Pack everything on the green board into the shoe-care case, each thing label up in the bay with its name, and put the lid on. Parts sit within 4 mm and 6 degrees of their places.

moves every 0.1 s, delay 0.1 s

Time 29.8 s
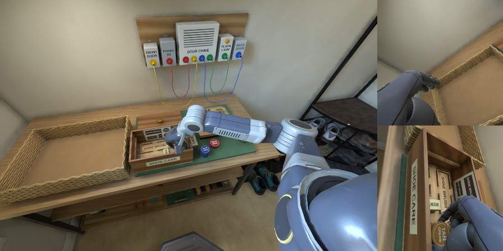C546 R487634343520598506409516539025t515519624i515573625m506545563r490543556l478542550e578585319 L374559307500600500529500404096t515512623i521394624m504394625r487393622l472396602e370556221 E483546

R502506498501499501500
R501508499
R501508499
R501507499
hold
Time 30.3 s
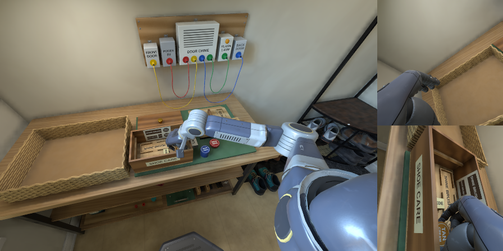C546 R488638343519598508409515538025t515519624i515573625m506545563r490543556l478542550e579588318 L374559307500600500529500404096t515512623i521394624m504394625r487393622l472396602e370556221 E483546

hold
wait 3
Rt500506499i501494499
R501499499t500499500i500499500
Rt500498500i500502500
R501497499t500497500i500503500
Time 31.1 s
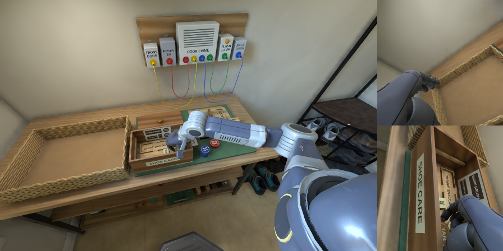C546 R488639343519598508408515538027t515518624i515574625m506545563r490543556l478542550e580588318 L374559307500600500529500404096t515512623i521394624m504394625r487393622l472396602e370556221 E483546

R501490500t500497500i500504500
R500482501
R500472501501501500500t500499500m500499503r500499502l500499501
R501463502502503501500t500497500i500504500m500499506r500497503l501498505e499480508
R504456502504507502500i500504500r500498506l500499504e502477507
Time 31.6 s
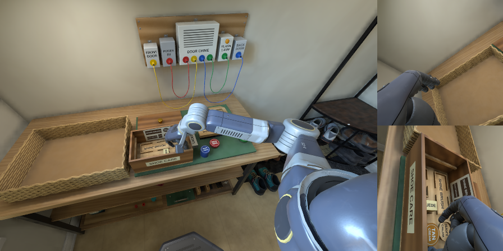C546 R488629344519598509409514539031t515515624i515578625m506544565r490542557l478541551e579585319 L374559307500600500529500404096t515512623i521394624m504394625r487393622l472396602e370556221 E483546

R510457501506511502500m500500506r500499504l501498504e506480503
R526473500506513503500m500500505l500499504e520492490
R541493500507513503500m500500504r500500502l501499504e536504476
R549506500507513503500m500500503r500500502e540513466
R548514499507513503500r500500502e538518460
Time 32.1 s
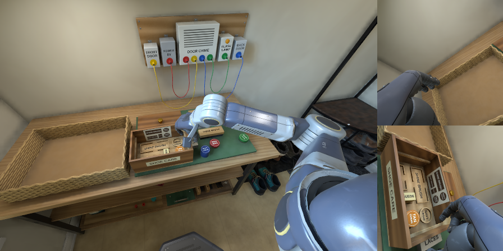C546 R501615345516597517419503559036t515512624i515582625m506544573r490540562l478539558e589578315 L374559307500600500529500404096t515512623i521394624m504394625r487393622l472396602e370556221 E483546

R541523499507512503500r500500502l500500501
R532530499506511502500r500500502
R518529498504508501500r500500502
R505524498502504500500
R500514499501501500500r500500501
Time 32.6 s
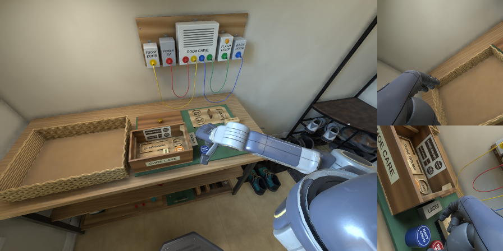C546 R517629345515596523432493573036t515512624i515582625m506544574r490540565l478539559e603591294 L374558307500600500529500404096t515512623i521394624m504394625r487393622l472396602e370556222 E483546

hold
hold
hold
R500506499
R500513499
R501516499
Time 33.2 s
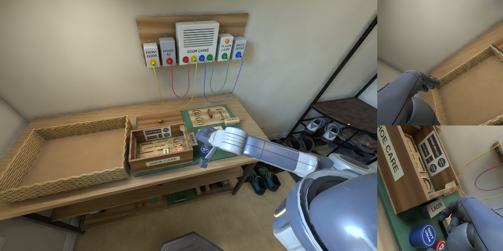C546 R517632345516596524432493573036t515512624i515582625m506544574r490540566l478539559e602594292 L374558307500600500529500404096t515512623i521394624m504394625r487393622l472396602e370556222 E483546

R501516500t500504500i500496500e500505496
R501513500t500512500i500488500
R500510499t500505500i500496500m500500499
R500506499t500501500i500498500m499500500
R501503499t501500500i500497500
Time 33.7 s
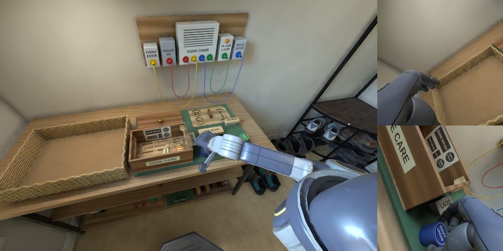C546 R517640345516596524432493573025t515519624i515575626m506544574r490540566l478539559e602597290 L374558307500600500529500404096t515512623i521394624m504394625r487393622l472396602e370555222 E483546

Rt501506500i501491499m500500499r500500499l501500499
Rt501512499i502486498m501500497r500500497l501500497
Rt500512498i501487497
Rt501514497i501486497m500500497r500500497
R500498499m500500497r500500497l501501497
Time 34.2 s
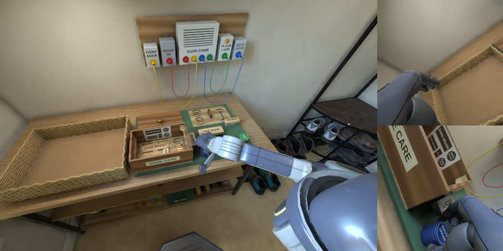C546 R517641345516596524432493573024t515519624i516573625m507544572r490540563l479539557e602597290 L374558307500600500529500404096t515512623i521394624m504394625r487393622l472396602e370555222 E483546

R500488499m500500497
R501476499m500500497r500500497
R500462500m500500497r500500497l500500498
R497451501e497475524
R487451505500501500500m500500497r500501497l500500498e488473535
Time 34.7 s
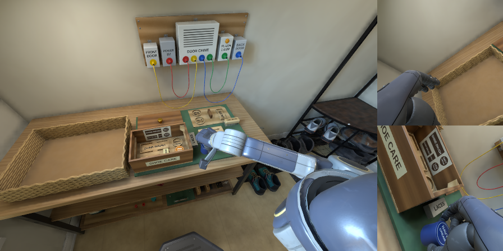C546 R517631345516596524432493573024t515519624i515572625m507544567r490540559l479540554e602593293 L374558307500600500529500404096t515512623i521394624m504394625r487393622l472396602e370555222 E483546

R476457511e476475543
R465467516
R457478519m500501498r499501499l500501499
R453491521500501500500
R454502521
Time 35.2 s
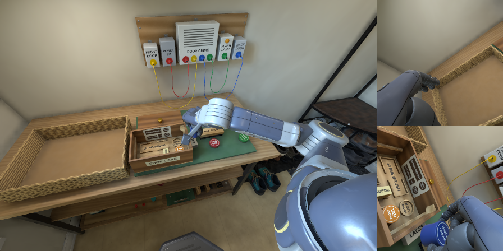C546 R502610352516596523433493574024t515519624i515572625m507544564r490541557l479540552e588581315 L374558307500600500529500404096t515512623i521394624m504394625r487393622l472396602e370555222 E483546

R463519517r500502499l500501500e464502517
R474535512501500500500
R487543506
R497543502
R502535499e502517492
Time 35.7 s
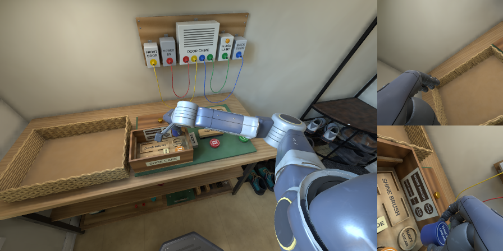C546 R484623360517596523434494575024t515519624i515572625m507545563r490543556l478542551e571585323 L374558306500600500529500404096t515512623i521394624m504394625r487393622l472396602e370555221 E483546

R503525499e502509495
R501513499e500506497
hold
R501499499
hold
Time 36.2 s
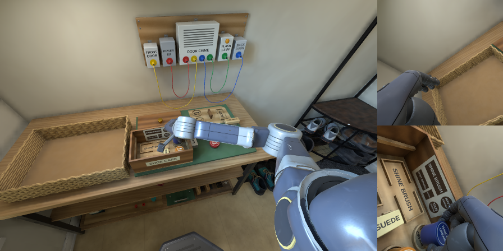C546 R484635360517596523433493574024t515519624i515572625m507545563r490543556l478542551e572590320 L374559306500600500529500404096t515512623i521394624m504394625r487393622l472396602e370556221 E483546

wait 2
R501502499500500499500
R501504499
R501505499
R501505499
R501505499
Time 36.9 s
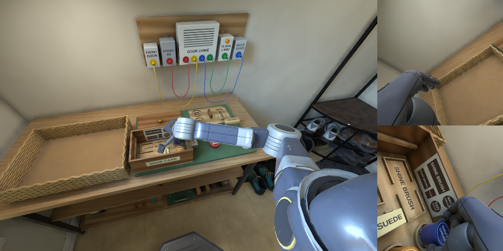C546 R484636360518596523433494574024t515519624i515572625m507545563r490543556l478542551e571591320 L374559307500600500529500404096t515512623i521394624m504394625r487393622l472396602e370556221 E483546

R501505499
R501505499
R501505499
hold
Rt500513498
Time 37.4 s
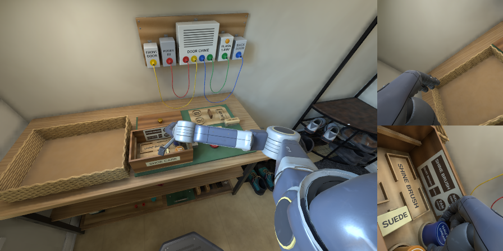C546 R484640360518596523433494574024t515519624i515572625m507545563r490543556l478542551e571593319 L374559307500600500529500404096t515512623i521394624m504394625r487393622l472396602e370556221 E483546

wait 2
Rt500507499i501493499
R501499499t501500500i500501500
Rt500499500i500502500
R501497499t500497500i500503500
R502489499t500496500i500503500
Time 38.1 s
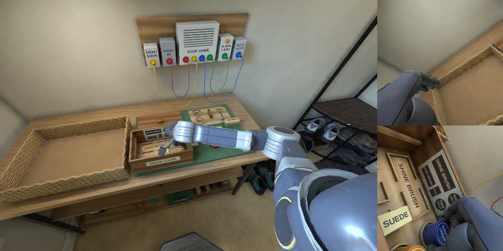C546 R484639360518596523433494574027t515518624i515574625m507545563r490543556l478542551e571593319 L374559307500600500529500404096t515512623i521394624m504394625r487393622l472396602e370556221 E483546

R503480498i500503500
R504472496t500498500i500503500m500499503r500499502l500499501e502485506
R506465497500501500500t500502500i500499500m500499512r500497510l501497509e502482507
R512460499498503501500t500507500i501494500m500499510r500497509l501498508e504479506
R520461504495506501500t500503500i500498500m500500508r500499507
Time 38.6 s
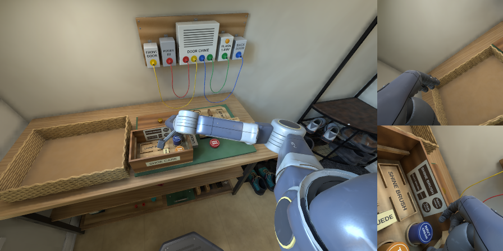C546 R486625359518596523434494575030t515515624i515577625m507543570r490541561l479539556e573587321 L374559307500600500529500404096t515512623i521394624m504394625r487393622l472396602e370556221 E483546

R533476513493508502500t500505500i500496500m500500502r500500502
R545494521492510502500t500499500i500502500r500500501l500500501
R550504525492510502500i500501500e529502483
R550507526492510503500e525502483
R550507526492511503500e520503485
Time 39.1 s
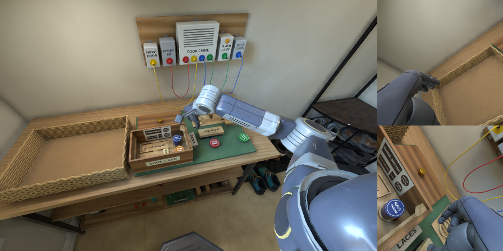C546 R507618368516598507448503585026t515518624i515575625m507543574r490540566l479539560e584583317 L374558307500600500529500404096t515512623i521394624m504394625r487393622l472396602e370556221 E483546

R550508525492511502500e516502487
R549508525493510502500e512501490
R549508525493510502500e509499493
R550508526493510502500e506498496
R550507526493510502500e503496499
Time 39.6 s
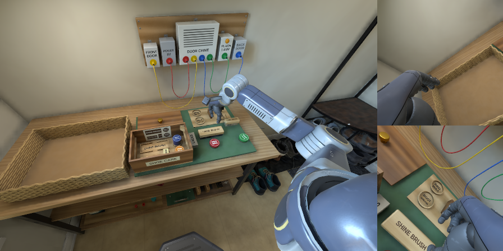C546 R534623382511599489466515593026t515518624i515575625m507543574r490540566l479539560e593584310 L374558307500600500529500404096t515512623i521394624m504394625r487393622l472396602e370556221 E483546

R549508525493510502500e500495502
R547509523494509502500
R536513517496505501500
R524514511499502500500
R511509505500501500500
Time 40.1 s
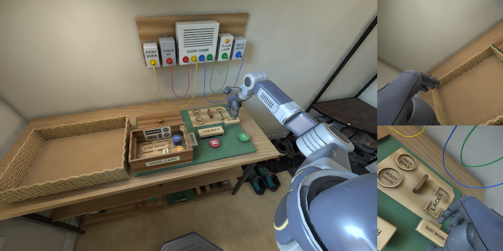C546 R557629394505597476478524595026t515518624i515575625m507543574r490540566l479539560e593582310 L374558306500600500529500404096t515512623i521394624m504394625r487393622l472396602e370555221 E483546

R503503501
hold
hold
hold
hold
R500506499
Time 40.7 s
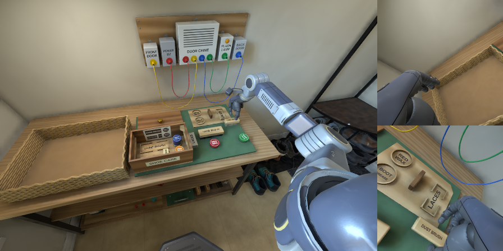C546 R559631395505597476479524595026t515518624i515575625m507543574r490540566l479539560e592583310 L374558306500600500529500404096t515512623i521394624m504394625r487393622l472396602e370556221 E483546

R501512499
R500515499
R500516499t500504500i500496500
R500514499t500512500i500488500
R500510499t500505499i500496499l500500499
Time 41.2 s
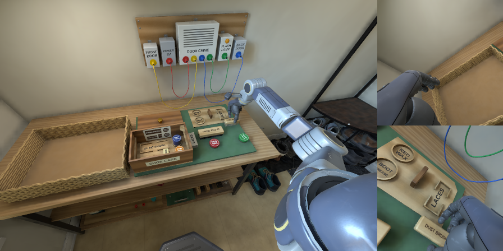C546 R559637395505597476479524595026t515518624i515575625m507543574r490540566l479539560e591587310 L374558306500600500529500404096t515512623i521394624m504394625r487393622l472396602e370556221 E483546

R500505499t500502500i500498500l501500500
R500503499t500502499i500497499
Rt501507499i501491499m500500499r500500499l500500499
Rt501511498i502488498m500500497r500500497l500500497
R501499499t501511498i502488498
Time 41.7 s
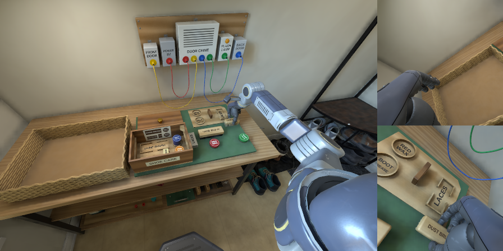C546 R559641395505597476479524595016t515525624i515568625m507543574r490540566l479539559e591588310 L374558306500600500529500404096t515512623i521394624m504394625r487393622l472396602e370556221 E483546

Ri501489497m500500497r500500497l501500497
R500497499t501511498m500500497r500500497
R500488499m500500497l501501498e502491502
R500476499m500500497r500500497l500500498
R496462496
